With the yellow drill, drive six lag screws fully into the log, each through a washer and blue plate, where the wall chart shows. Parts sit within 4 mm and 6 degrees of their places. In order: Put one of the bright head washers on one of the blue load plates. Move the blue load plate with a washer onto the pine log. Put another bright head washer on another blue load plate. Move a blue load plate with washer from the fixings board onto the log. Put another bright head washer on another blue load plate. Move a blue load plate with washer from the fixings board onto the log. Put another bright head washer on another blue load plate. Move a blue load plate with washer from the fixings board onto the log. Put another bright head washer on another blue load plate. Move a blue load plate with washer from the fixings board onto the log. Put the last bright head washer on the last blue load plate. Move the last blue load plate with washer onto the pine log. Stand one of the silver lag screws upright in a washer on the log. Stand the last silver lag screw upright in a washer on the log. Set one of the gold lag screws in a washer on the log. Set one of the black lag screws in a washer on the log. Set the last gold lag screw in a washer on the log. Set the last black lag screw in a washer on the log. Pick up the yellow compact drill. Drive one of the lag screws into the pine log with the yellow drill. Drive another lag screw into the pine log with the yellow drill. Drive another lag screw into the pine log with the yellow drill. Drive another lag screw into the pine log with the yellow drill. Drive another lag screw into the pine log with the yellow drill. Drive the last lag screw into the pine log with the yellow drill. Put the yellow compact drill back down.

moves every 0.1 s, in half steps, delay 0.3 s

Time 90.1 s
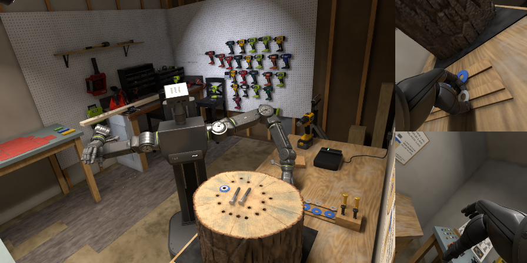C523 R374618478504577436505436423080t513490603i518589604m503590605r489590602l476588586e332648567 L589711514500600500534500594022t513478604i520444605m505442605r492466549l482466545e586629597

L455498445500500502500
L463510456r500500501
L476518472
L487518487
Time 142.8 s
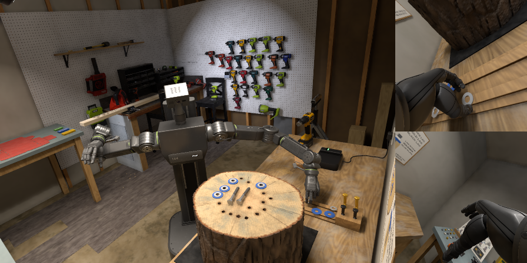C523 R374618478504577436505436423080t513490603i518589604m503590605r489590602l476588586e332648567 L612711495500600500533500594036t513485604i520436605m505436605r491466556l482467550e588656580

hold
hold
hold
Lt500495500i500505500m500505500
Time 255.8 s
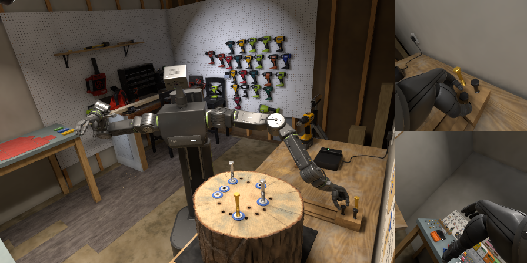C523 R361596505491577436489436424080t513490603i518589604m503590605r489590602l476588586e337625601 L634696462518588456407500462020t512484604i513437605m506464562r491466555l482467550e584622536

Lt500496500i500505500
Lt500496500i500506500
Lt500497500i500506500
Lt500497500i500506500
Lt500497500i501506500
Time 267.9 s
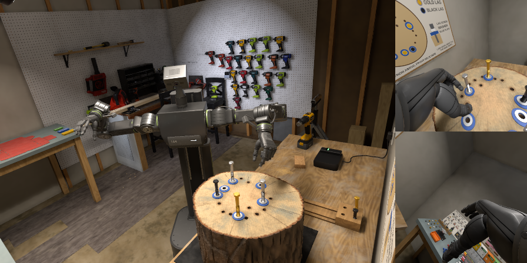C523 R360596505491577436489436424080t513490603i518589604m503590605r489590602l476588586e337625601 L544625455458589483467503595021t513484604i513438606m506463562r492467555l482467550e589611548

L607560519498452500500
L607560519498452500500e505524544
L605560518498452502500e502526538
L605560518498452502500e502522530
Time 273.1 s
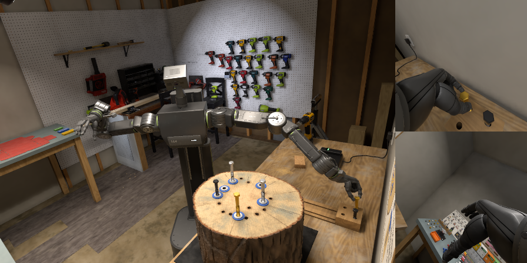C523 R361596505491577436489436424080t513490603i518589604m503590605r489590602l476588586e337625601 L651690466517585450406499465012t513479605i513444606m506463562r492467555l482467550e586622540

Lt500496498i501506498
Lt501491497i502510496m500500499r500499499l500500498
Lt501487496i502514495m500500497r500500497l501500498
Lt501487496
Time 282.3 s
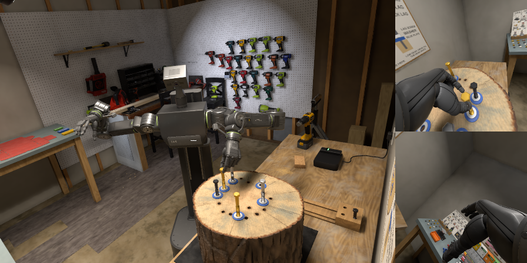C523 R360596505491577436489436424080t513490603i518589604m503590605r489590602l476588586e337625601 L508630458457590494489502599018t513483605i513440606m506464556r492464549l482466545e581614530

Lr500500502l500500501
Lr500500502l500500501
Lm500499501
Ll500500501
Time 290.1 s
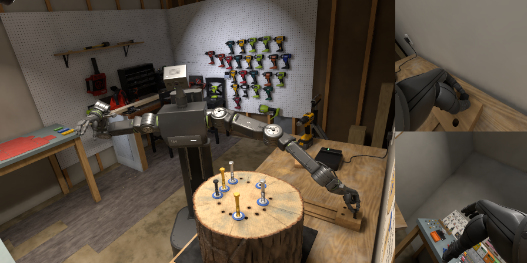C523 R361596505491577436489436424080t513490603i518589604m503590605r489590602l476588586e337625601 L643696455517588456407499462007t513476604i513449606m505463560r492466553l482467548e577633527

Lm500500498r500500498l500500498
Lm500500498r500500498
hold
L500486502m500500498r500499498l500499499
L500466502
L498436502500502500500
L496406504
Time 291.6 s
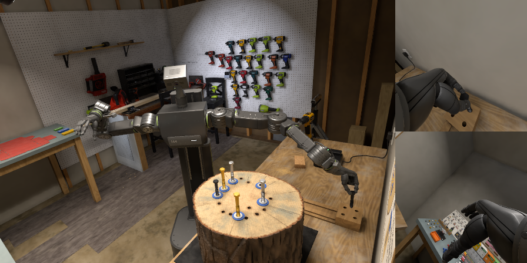C523 R361596505491577436489436424080t513490603i518589604m503590605r489590602l476588586e337625601 L635668455509589454402501481008t512476604i513449606m505462553r492465547l482465543e589620545

L430420504502550500500
L430418502502550500500
L430420502502550500500
L430420502500548500500
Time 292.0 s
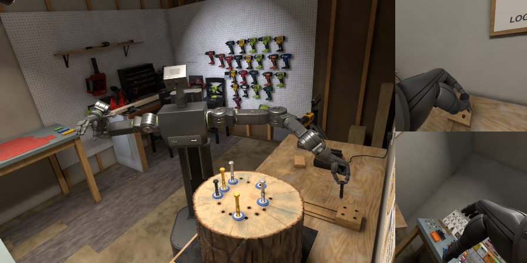C523 R361596505491577436489436424080t513490603i518589604m503590605r489590602l476588586e337625601 L623655455497589454400501508008t512476604i513449606m505462553r492465547l482465543e591617554

L428422502500550500500
L428426502500550500500
L428434502500550500500
L428444502500550500500
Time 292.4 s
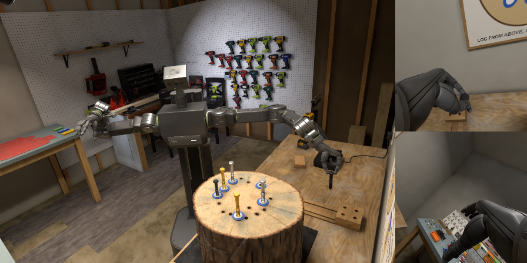C523 R361596505491577436489436424080t513490603i518589604m503590605r489590602l476588586e337625601 L613643455487589457405501532008t512476604i513449606m505462553r492465547l482465543e592615557

L430452502500550500500
L428460502500550500500
L428468502500548500500
L428478500500548500500
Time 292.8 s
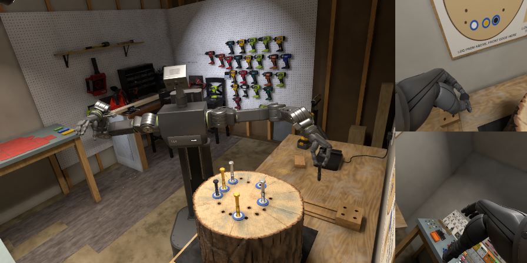C523 R361596505491577436489436424080t513490603i518589604m503590605r489590602l476588586e337625601 L599631455475590463420502559008t512476604i513449606m505462553r492465547l482465543e592614558

L430486500500548500500
L430492502500548500500
L430494502502548500500
L428492502502548500500
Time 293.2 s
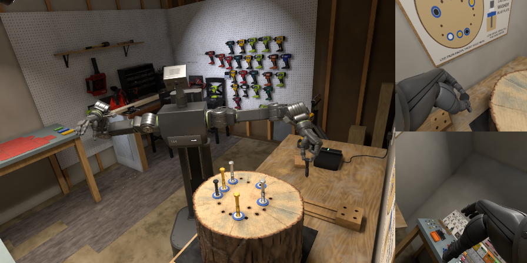C523 R361596505491577436489436424080t513490603i518589604m503590605r489590602l476588586e337625601 L589627455467590471436502577008t512476604i513449606m505462553r492465547l482465543e592614557

L428490502502548500500
L428490500500548500500
L428488500500550500500
L428486502500548500500
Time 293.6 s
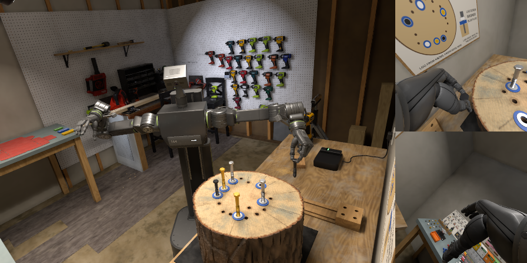C523 R361596505491577436489436424080t513490603i518589604m503590605r489590602l476588586e337625601 L575626455460590483463501593008t512476604i513449606m505462553r492465547l482465543e591614554

Re498500500 L428484502500548500500e486490463
L430482502500548500500
L430480502502548500500
L428480502502548500500
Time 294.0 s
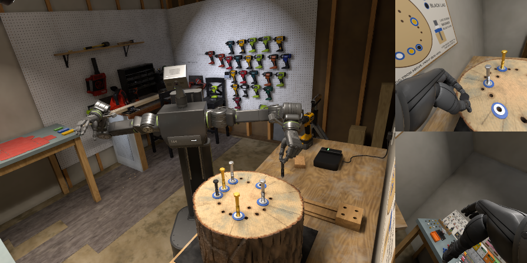C523 R361596505491577436489436424080t513490603i518589604m503590605r489590602l476588586e337625601 L563624455458590495490501599008t512476604i513449606m505462553r492465547l482465543e590614548

L430482500502546500500
L434482500500544500500
L442484500500538500500
L454486503500530500500
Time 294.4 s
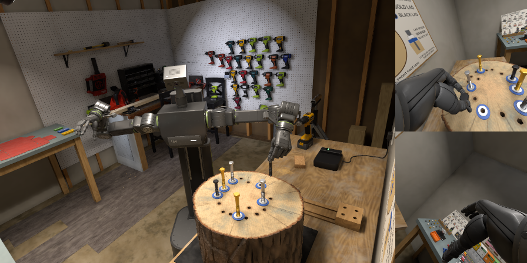C523 R361596505491577436489436424080t513490603i518589604m503590605r489590602l476588586e337625601 L551621455458591507518500598008t512476604i513449606m505462553r492465547l482465543e587612540

L470490502500520500500
L484494503
hold
hold
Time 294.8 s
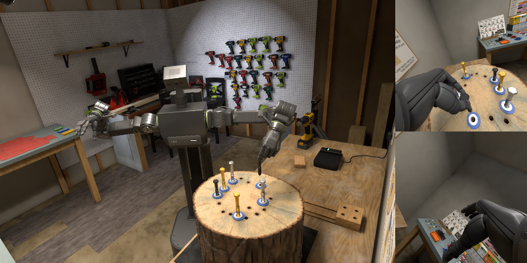C523 R360596505491577436489436424080t513490603i518589604m503590605r489590602l476588586e337625601 L542619454461591516538500593008t512476604i513449606m505462553r492465547l482465543e584611534

hold
hold
Lt503487496r499499500
hold
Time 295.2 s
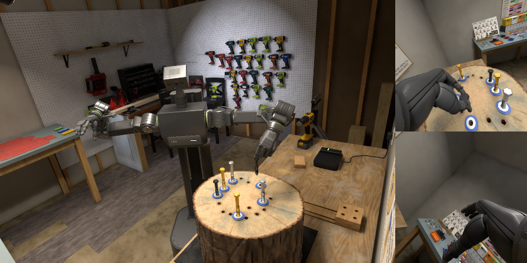C523 R361596505491577436489436424080t513490603i518589604m503590605r489590602l476588586e337625601 L541619455461591517541500591008t512476604i513449606m505462553r492465547l482465543e583611534

hold
hold
L508514506t500488496
L513530509498500502500
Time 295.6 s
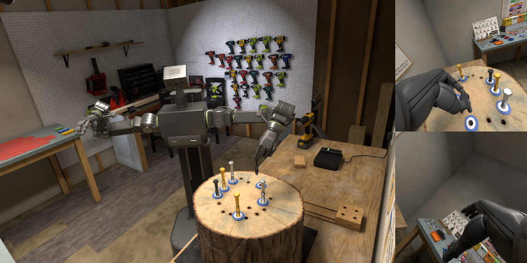C523 R360596505491577436489436424080t513490603i518589604m503590605r489590602l476588586e337625601 L541619454461591517541500591007t514475604i513449606m505462553r491464547l482465543e583611534

L519544511
L521548509496500504500
L519544509
L514536507
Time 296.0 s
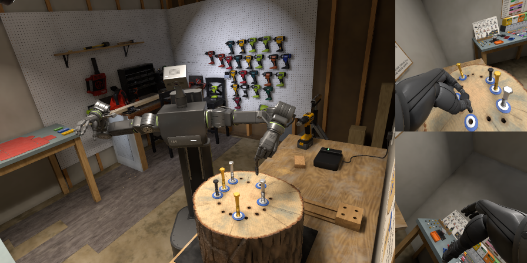C523 R360596505491577436489436424080t513490603i518589604m503590605r489590602l476588586e337625601 L542622455461590517541500591007t514476604i513449606m505462553r491464547l482465543e585612536

L508526504
L504520504498500500500
L502516502
L500516504
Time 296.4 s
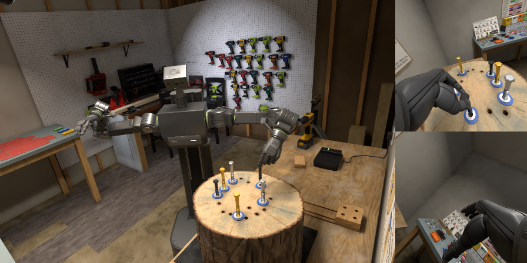C523 R361596505491577436489436424080t513490603i518589604m503590605r489590602l476588586e337625601 L545629456460590516541502591007t513476604i513449606m505462553r491464547l482465543e586614539

L500514502
L500514504
L502514504
L502514504
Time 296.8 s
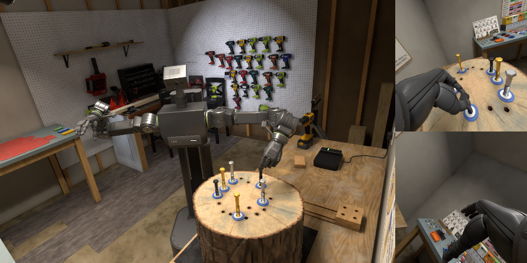C523 R361596505491577436489436424080t513490603i518589604m503590605r489590602l476588586e337625601 L545632456460590515541503591007t513476604i513449606m505462553r491464547l482465543e587615541

hold
L500504502
hold
hold
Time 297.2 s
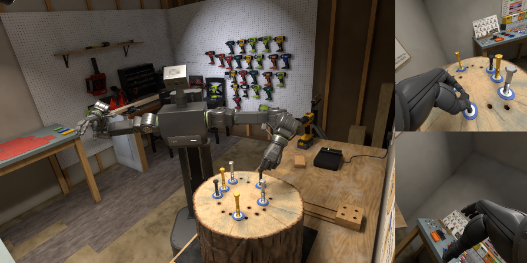C523 R361596505491577436489436424080t513490603i518589604m503590605r489590602l476588586e337625601 L545635457460590515541503591007t513476604i513449606m505462553r491464547l482465543e587615541

hold
Lt500494499i501507498
Lt501500500i500501500
Lt500501500i500499500
Lt500501500i500498500
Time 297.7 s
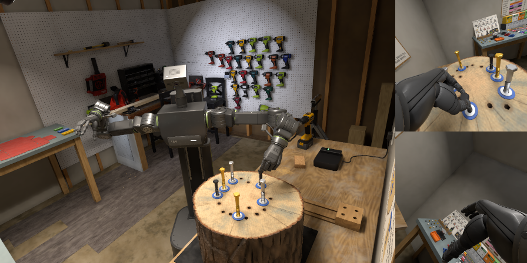C523 R361596505491577436489436424080t513490603i518589604m503590605r489590602l476588586e337625601 L545635456460590515541503591008t513476604i513449606m505462553r491464547l482465543e587615541

Lt500502500i500498500
Lt500502500i500497500
Lt500508500i500489499m500502503r500502502l500502502
Li500488498m500501503r500501503l500501502
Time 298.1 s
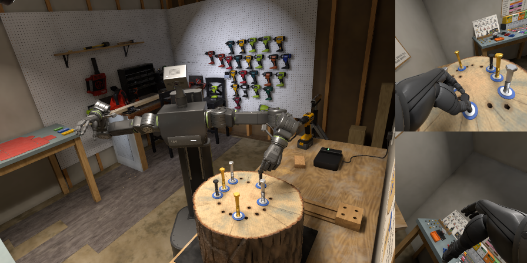C523 R361596505491577436489436424080t513490603i518589604m503590605r489590602l476588586e337625601 L545635456460590515541503591011t513478604i513446606m505462553r491464547l482465543e587615541

Lt499504500i499493499m500500505r500502506l501502505
Li499499500m500500505l501501503
Lm500500505r500500503l500500502
Lm500501504r500500502l500500501
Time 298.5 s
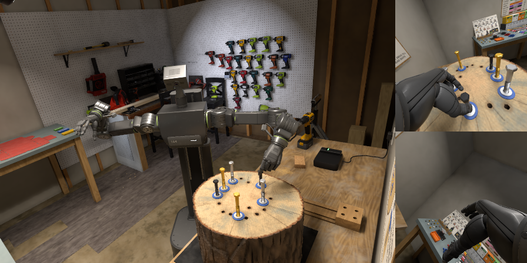C523 R361596505491577436489436424080t513490603i518589604m503590605r489590602l476588586e337625601 L545635457460590515541503591023t513484604i513435605m505463556r491465550l482466545e587615541

Lm500500502l500500501
Lm500500502r500500502
Ll500500501
Ll500500501
hold
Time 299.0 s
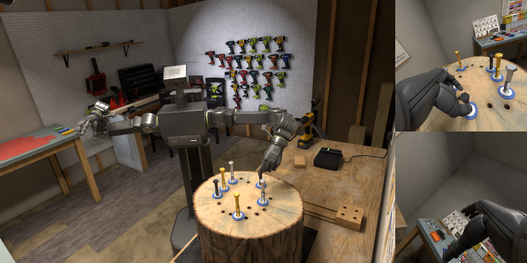C523 R361596505491577436489436424080t513490603i518589604m503590605r489590602l476588586e337625601 L545635457460590515541503591021t512484604i512437605m505463562r491466555l482467548e587615541

R500494502 L500494502l501500501e498494498
R500486502e500486500 L500486502e500484498
R500476502e500476500 L500476502e500474498
R500466504e500466500 L500464502e500462500
R500456504e500456500 L500454502e500456498
R500444502e498446498 L500444502e498450498
R500438502e498440494 L500438502e498448496
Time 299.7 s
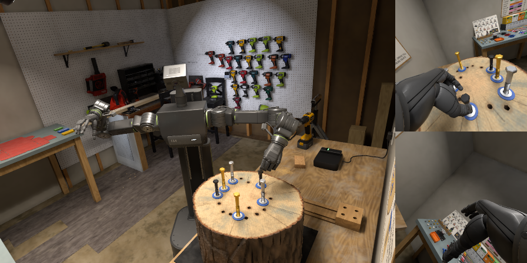C523 R360593505491577436489436424080t513490603i518589604m503590605r489590602l476588586e337622601 L545633456460590515541503591021t512484604i512437605m505463562r491466555l482467550e587612541

R500440502e498444496 L500440502e498448498
R500444504e500448498 L500444502e498450498
R500444504e500446498 L500444502e500448498
R500444502e500444500 L500444502e500444498
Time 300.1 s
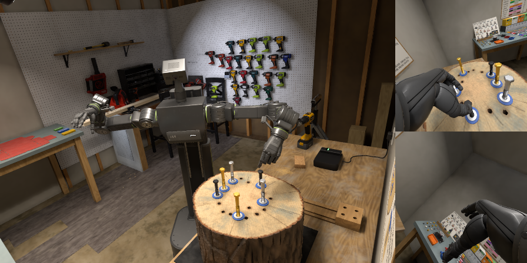C523 R361586505491577437489436424080t513490603i518589604m503590605r489590602l476588586e337615600 L545625456460590515541503591021t512484604i512437605m505463562r491466555l482467550e587606541

R500440502e500440500 L500440502e500440498
R500440502e500440500 L500440502e500440498
R500440502e500440500 L500438504e500440498
R500440502e500440500 L500440504e500440500
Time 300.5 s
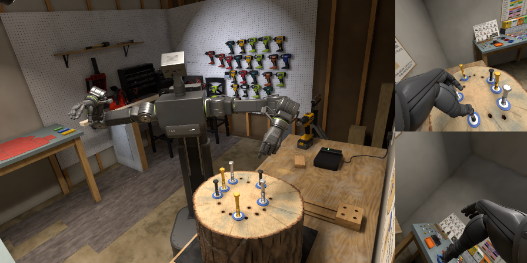C523 R361575505491577436489436424080t513490603i518589604m503590605r489590602l476588586e337604600 L545615456460590515541503591021t512484604i512437605m505463562r491466555l482467550e587594541

R500440502e500440500 L500440502e500440500
R500440504e500440500 L500440502e500440498
R500440504e500440500 L500440502e498442498
R500444504e500444500 L500442502e498444498
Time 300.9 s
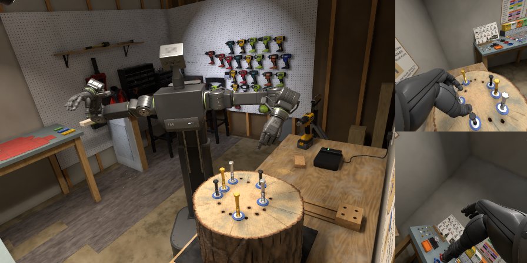C523 R361565505491577436489436424080t513490603i518589604m503590605r489590602l476588586e337594600 L545605456460590515541503591021t512484604i512437605m505463562r491466555l482467550e587584541

R500450502e500450500 L500448502e500448498
R500448502e500448500 L500448502e500448498
R500444502e500444500 L500444504e500446498
R500442502e500442500 L502442504e500444500
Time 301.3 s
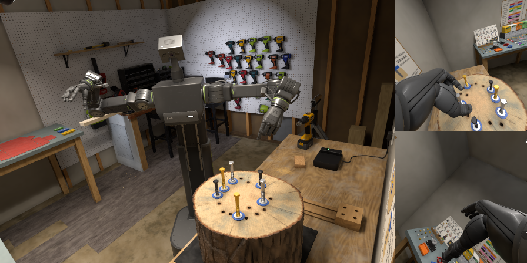C523 R360555505491577437489436424080t513490603i518589604m503590605r489590602l476588586e337585600 L545595456460590515541503591021t512484604i512437605m505463562r491466555l482467550e587575541

R500442504e500442500 L502440504e500442498
R500442504e500442500 L500442502e498442498
R500446504e500446500 L500444502e498444498
R500448502e500448498 L500448502e498448498
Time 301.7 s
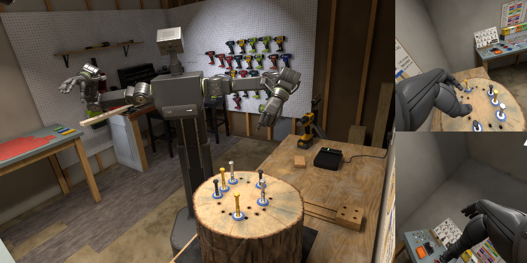C523 R360546505491577436489436424080t513490603i518589604m503590605r489590602l476588586e337575600 L545586456460590515541503591021t512484604i512437605m505463562r491466555l482467550e587566541

R500448502e500448498 L500448502e500450498
R500446502e500446500 L500446502e500448498
R500448504e500446502 L500448502e500444500
R500454504e502452504 L500454504e500448498
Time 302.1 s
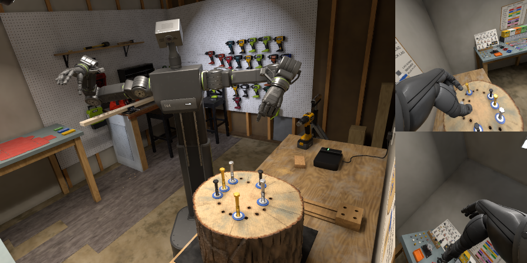C523 R360538505491577437489436424080t513490603i518589604m503590605r489590602l476588586e337567600 L545577456460590515541503591021t512484604i512437605m505463562r491466555l482467550e587557541

R500464504e502462504 L500464504e500456500
R500474504e502472502 L500474504e500470500
hold
R502494502
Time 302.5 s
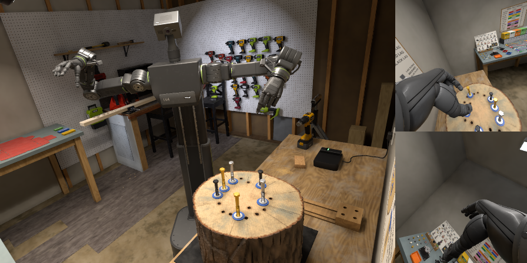C523 R360529505491577436489436424080t513490603i518589604m503590605r489590602l476588586e337559601 L545569456460590515541503591021t512484604i512437605m505463562r491466555l482467550e587548541

hold
hold
hold
hold
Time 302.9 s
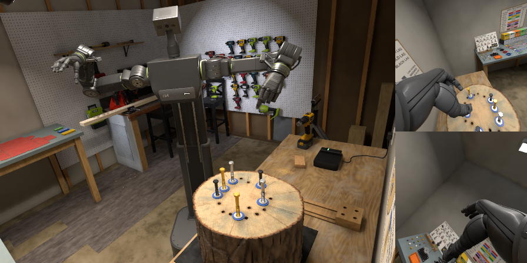C523 R360527505491577436489436424080t513490603i518589604m503590605r489590602l476588586e337557601 L545567456460590515541503591021t512484604i512437605m505463562r491466555l482467550e587546541

B498501499
B494503498
B488505497
B482508496
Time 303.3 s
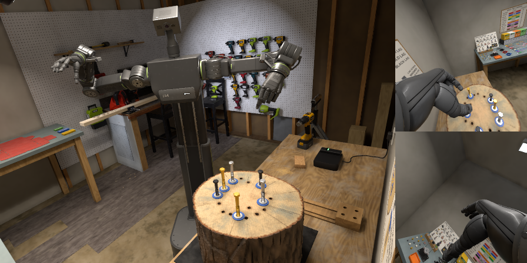C523 R361527505491577437489436424080t513490603i518589604m503590605r489590602l476588586e337557601 L545567456460590515541503591021t512484604i512437605m505463562r491466555l482467550e587546542

B476511494
B470514492
B464517490
B459519489
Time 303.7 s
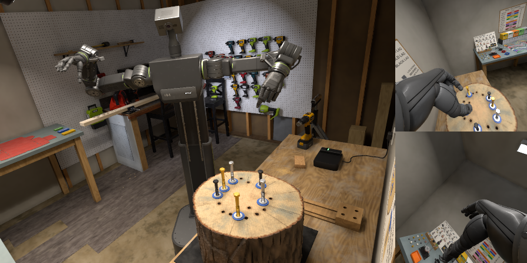C523 R363527513490577437488436424080t513490603i518589604m503590605r489590602l476588586e342557610 L547567462460590516542503591021t512484604i512437605m505463562r491466555l482467550e591546547

B455521488
B451523487
B447525485
B444527484
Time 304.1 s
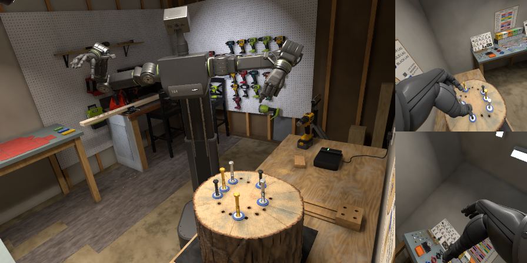C523 R371527533488577437486436425080t513490603i518589604m503590605r489590602l476588586e353557630 L554567476461590517545503589021t512484604i512437605m505463562r491466555l482467550e600546559

B441528484
B438529484
B436530483
B435531482
